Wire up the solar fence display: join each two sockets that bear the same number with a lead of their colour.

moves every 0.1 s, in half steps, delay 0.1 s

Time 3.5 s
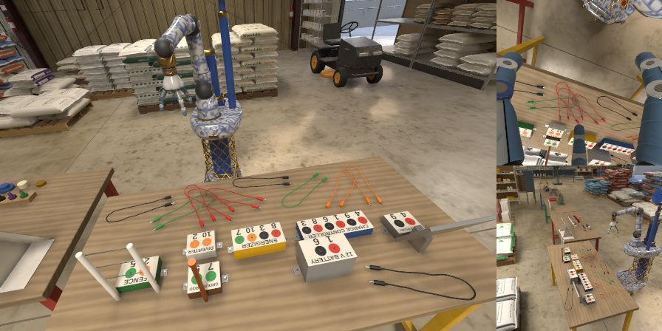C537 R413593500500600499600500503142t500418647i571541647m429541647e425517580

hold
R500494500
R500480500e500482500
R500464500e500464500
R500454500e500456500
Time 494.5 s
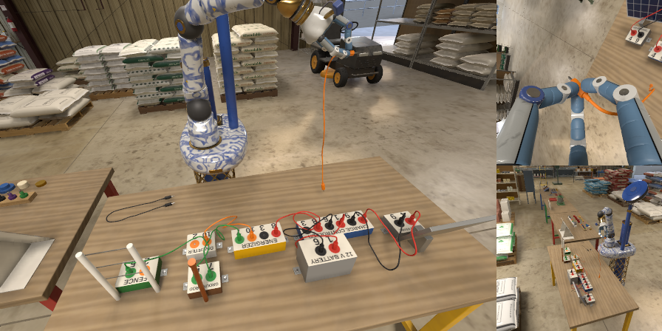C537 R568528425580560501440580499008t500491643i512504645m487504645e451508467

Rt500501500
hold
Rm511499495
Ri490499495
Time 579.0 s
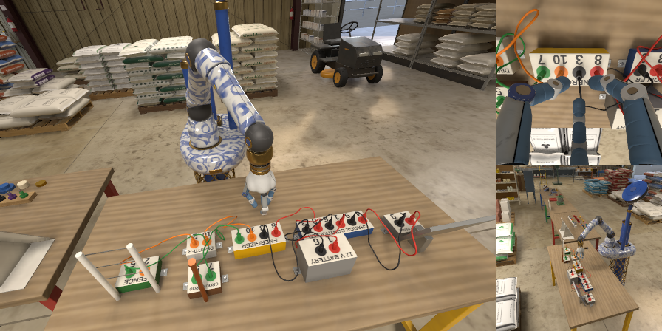C537 R504629377500600499594499466029t500478646i520511647m481511647e463526436

R486442584
R488450571
R491464552
R493478532
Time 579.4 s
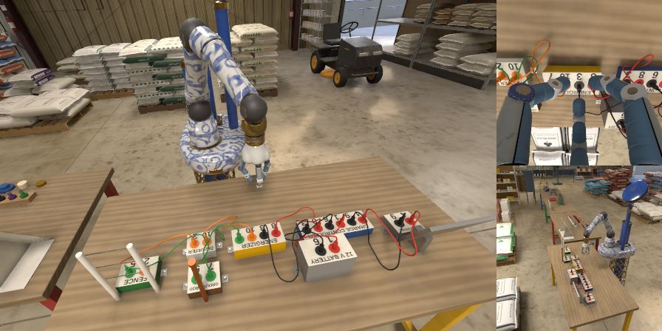C537 R501616394500600499594500466029t500478646i520511647m481511647e457515451

R498490514
hold
R500500500
hold
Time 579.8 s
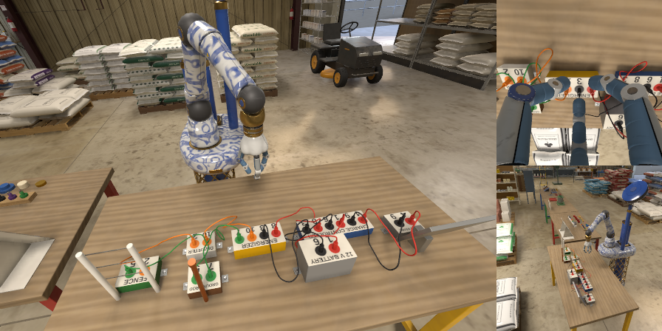C537 R500613399500600500594500466029t500478646i520511647m481511647e456513455

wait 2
R500502500
hold
R500502498
hold
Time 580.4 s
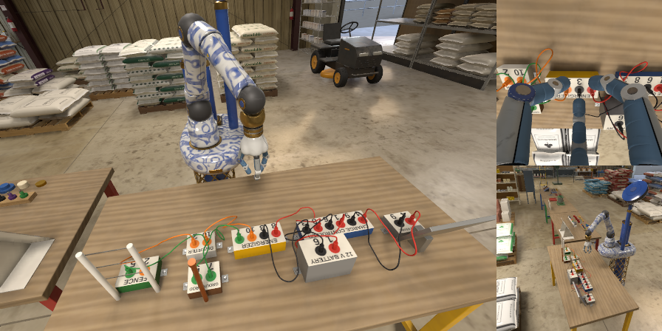C537 R500614399500600501594500466029t500478646i520511647m481511647e456513455

hold
hold
hold
hold
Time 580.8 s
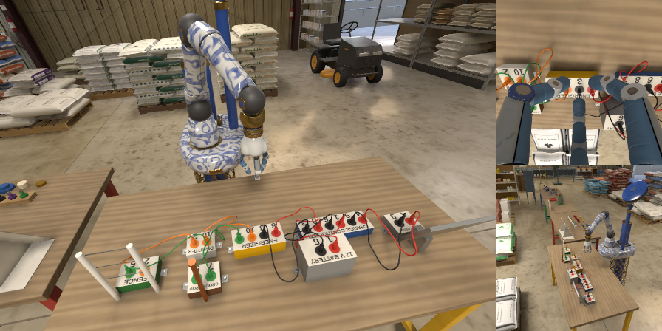C537 R500614398500600501594500466029t500478646i520511647m481511647e456513455

hold
hold
hold
hold
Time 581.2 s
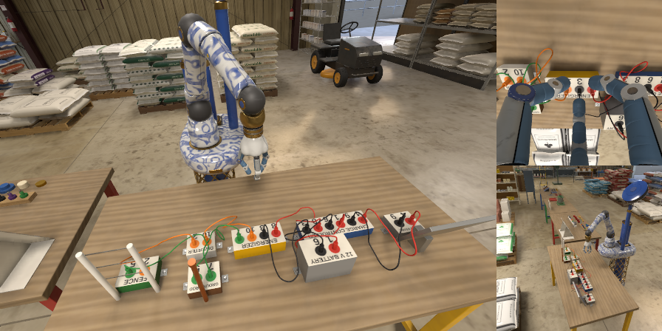C537 R500614398500600501594500466029t500478646i520511647m481511647e456513455

done
